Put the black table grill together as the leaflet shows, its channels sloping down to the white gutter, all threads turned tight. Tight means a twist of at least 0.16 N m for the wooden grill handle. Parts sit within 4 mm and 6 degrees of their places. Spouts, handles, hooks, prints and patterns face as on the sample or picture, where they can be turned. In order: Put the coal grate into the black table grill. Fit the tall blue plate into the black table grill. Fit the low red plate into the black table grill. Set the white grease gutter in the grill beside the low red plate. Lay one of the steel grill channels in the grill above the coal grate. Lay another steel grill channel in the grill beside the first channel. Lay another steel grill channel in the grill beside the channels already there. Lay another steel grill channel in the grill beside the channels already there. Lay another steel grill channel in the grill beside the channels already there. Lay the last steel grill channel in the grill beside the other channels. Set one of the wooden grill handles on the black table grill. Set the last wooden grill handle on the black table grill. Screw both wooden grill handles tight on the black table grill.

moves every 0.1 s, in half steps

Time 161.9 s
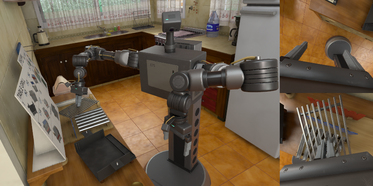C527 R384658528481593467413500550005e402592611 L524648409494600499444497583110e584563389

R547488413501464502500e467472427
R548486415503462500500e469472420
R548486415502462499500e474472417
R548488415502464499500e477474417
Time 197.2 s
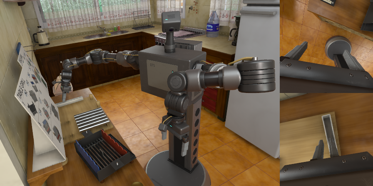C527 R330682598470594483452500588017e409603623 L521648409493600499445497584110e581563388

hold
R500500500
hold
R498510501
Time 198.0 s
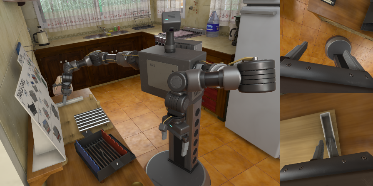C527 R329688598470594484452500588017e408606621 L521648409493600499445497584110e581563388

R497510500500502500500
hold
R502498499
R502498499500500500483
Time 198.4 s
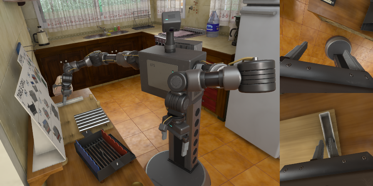C527 R329689598470594484453500588017e408606621 L522648409493600499445497584110e581563388

hold
hold
hold
hold
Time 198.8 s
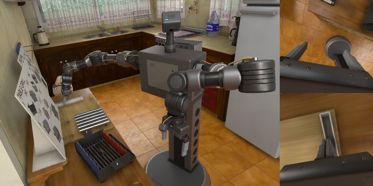C527 R329689598470594484453500588002e408606621 L522648409493600499445497584110e581563388

hold
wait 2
R505478494498498504500
R513460485496494505500
R536452462496486505500
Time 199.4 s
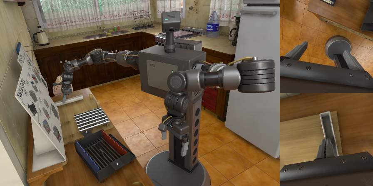C527 R331684596468593482450500587002e410603623 L521648409493600499445497584110e581563388

R558456438498478504500
R571466422498472501500
R576474419500470500500
R578480417500470500500
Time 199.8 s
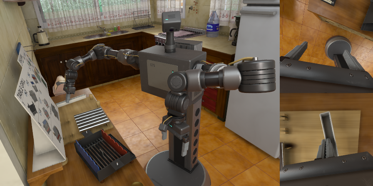C527 R346677580471592475434499575002e415596630 L522648409493600499445497584110e581563388

R578482417499470498500e507494510
R578482417499470498500e501502502
R578482415500470500500e498504497
R578484417500470500500e491508492
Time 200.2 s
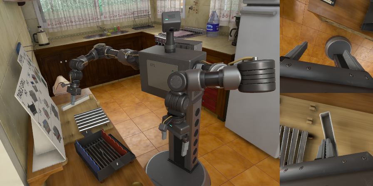C527 R362673562476592470420499560002e416595630 L522648409493600499445497584110e581563388

R578484417499470498500
R578482417499470498500
R578484417500470500500
R576484419500472500500
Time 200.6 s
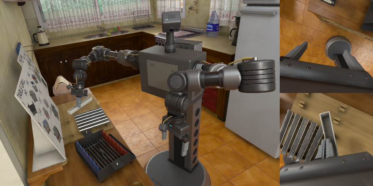C527 R379670545483592465409499541002e412598627 L522648409493600499445497584110e581563388

R579484419502472499500
R577484420502470499500
R579484419500470500500
R579486419499472498500e459522431
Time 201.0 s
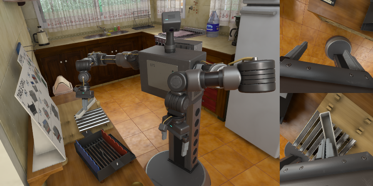C527 R395667528491592462402499521002e405606615 L521648409493600499445497584110e581563388

R577486420499472498500e459506423
R579484419500470500500e457496412
R580484421500470500500e460488402
R579486419500470500500e463476397
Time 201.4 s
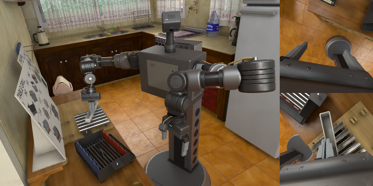C527 R412664511499592461400499500002e396606597 L521648409493600499445497584110e581563388

R580486421500472500500e468462393
R580488421502472499500e475456388 Le500502500
R579490422502470499500e483450387
R579492422502470499500e491458383
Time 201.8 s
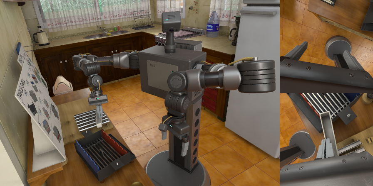C527 R429662494508593463402499478002e391597573 L522648409493600499445497584110e581563388

R579496422500472500500e500474382
R579496422500472500500
R577500423503472500500
R577500420503470500500
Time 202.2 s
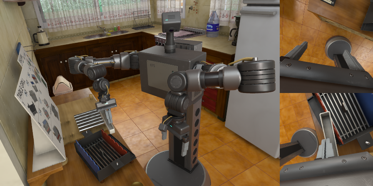C527 R446661478515593467409500458002e392593547 L521648409493600499445497584110e581563388

R575506417501472502500
R571510415501472502500
R561514418501474502500
R545514430501480502500
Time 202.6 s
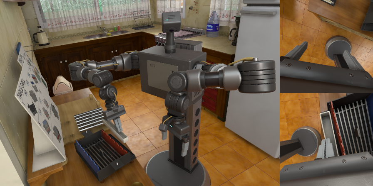C527 R460664460520594472419500441002e401595523 L522648409493600499445497584110e581563388

R529512450501488502500e525500448
R513506475500494500500
R502500493
R498500501
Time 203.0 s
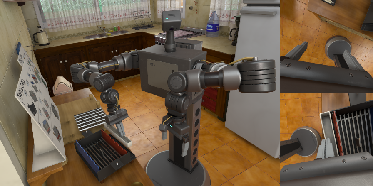C527 R462665455521594473422500438002e405595516 L522648409493600499445497584110e581563388

hold
R500502500500500503500
R502522499496498511500
R502544499493498520500e518502474
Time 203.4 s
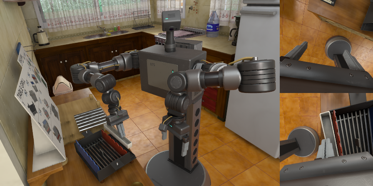C527 R462669455517594471422495437002e405596515 L522648409493600499445497584110e581563388

R503556500492500526500e525494463
R502556499491500527500e528504461
R502546499493500518500
R503534500498500507500
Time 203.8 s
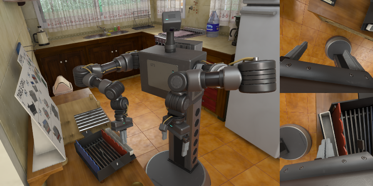C527 R463679454502594466424480438002e410597507 L522648409493600499445497584110e581563388

R506520501502500499500
R510506500504500495500
R509502498507500492500
R503500498509500488500
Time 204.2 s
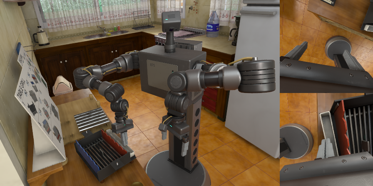C527 R464681455506595470423485438002e411600507 L521648409493600499445497584110e581563388

R502500496511500484500
R502502496511502481500
R500506497504502482500
R499508498498500484500e482532529
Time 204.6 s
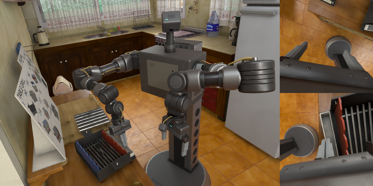C527 R463682454517595475422498438002e408602511 L521648409493600499445497584110e581563388

R499508498496500488500e484534528
R499506498e489522519
Re496508505
hold
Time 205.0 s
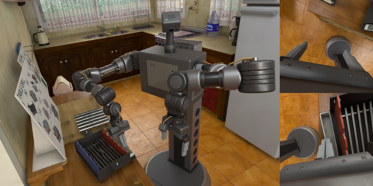C527 R463683454521594473422500438002e406607514 L522648409493600499445497584110e581563388

hold
R500500500500500500500
hold
R502500499499500498513
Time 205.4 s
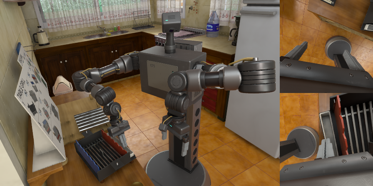C527 R463683454521594473422500438002e406607515 L522648409493600499445497584110e581564388

hold
hold
R500500500
R498498501500500500513
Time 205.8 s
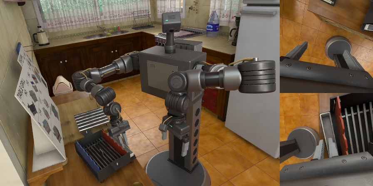C527 R463683454521594473422500438022e406607515 L522648409493600499445497584110e581564388

R498480504501500502500
R496462505501502502500
R491450517503512500500
R483448533504524499500
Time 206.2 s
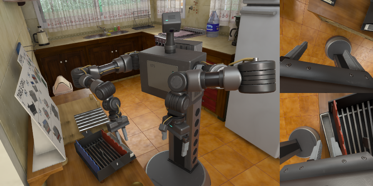C527 R462675457519594473418500442028e405602515 L522648409493600499445497584110e581564388

R476458544503532500500
R468474547503536500500
R464486545503536500500e479474539
R465490542501536502500e481464537
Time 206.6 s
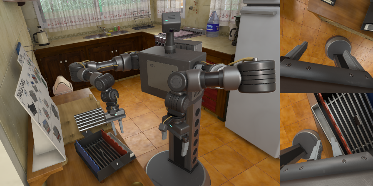C527 R455670466512595470406501465028e401596523 L521648409493600499445497584110e581564388

R465492542501536502500e486462534
R463492541502536499500e487472535
R462494542502536499500e485478539
R460496543501536502500e490472533
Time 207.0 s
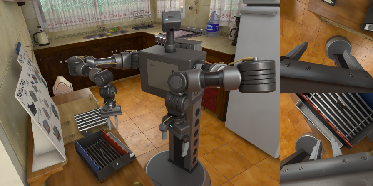C527 R447669475504595469400501492028e397590531 L522648409493600499445497584110e581563388

R461496541501536502500e493466530
R461496541501536502500e493472530
R461498541502536499500e491482537
R458500540502536499500e494480535
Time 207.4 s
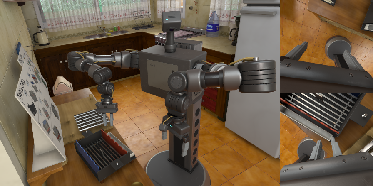C527 R438668484496595470402501518028e396584538 L522648409493600499445497584110e581563388

R456506539501536502500e496476528
R455508537501538502500e497484525
R457510536502538499500e495498529
R456514534502536499500e493504530
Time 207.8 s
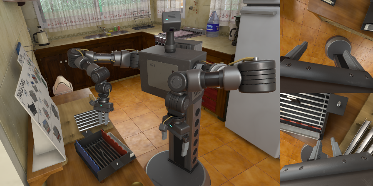C527 R429670491488595473410501544028e394581545 L522648409493600499445497584110e581563388

R453516534501536502500
R454518533501536502500
R456518531500536500500
R456518531500536500500
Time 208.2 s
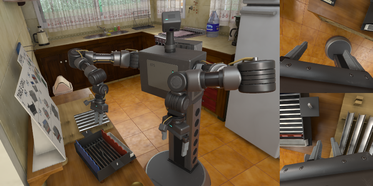C527 R419674498481595477425501566028e393583551 L522648409493600499445497584110e581563388

R454518533503538500500
R453518531503538500500
R455518530500536500500
R458518530500534500500
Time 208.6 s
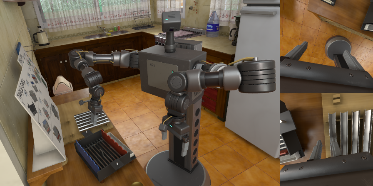C527 R410678505476596484446501584028e391586557 L522648409493600499445497584110e581563388

R464516525500528500500
R475510517500520500500
R488506507501510502500
R497502502
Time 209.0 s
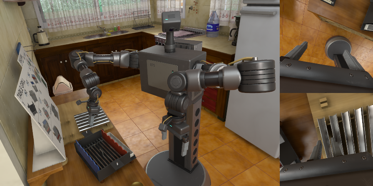C527 R405680508474596487456500590028e391588561 L521648409493600499445497584110e581563388

R502500499500500500500
hold
R501500502
R504508502e501498494
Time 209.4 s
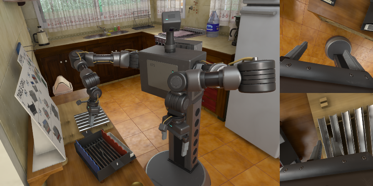C527 R405680508474596487457500590028e391588561 L522648409493600499445497584110e581563388

R507516500500498500500
R504522499
R499524498
R497524500
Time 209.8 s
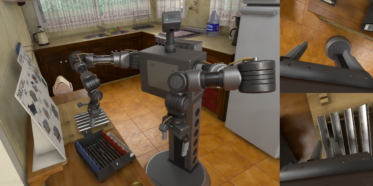C527 R406685508474596487456500590028e391590559 L522648409493600499445497584110e581563388

R496522498
R499514498
R500504500
hold
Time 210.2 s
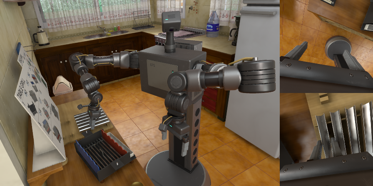C527 R405687507474596487456500590028e391593559 L522648409493600499445497584110e581563388

R501500502498500501472
R500500500
R500500500500500500500
hold
hold
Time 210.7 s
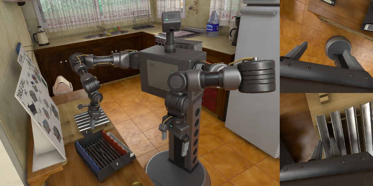C527 R405687507474596487456500590023e391593559 L522648409493600499445497584110e581563388

hold
R500480500
R500458497498500501500
R508440484498500504500e507446482
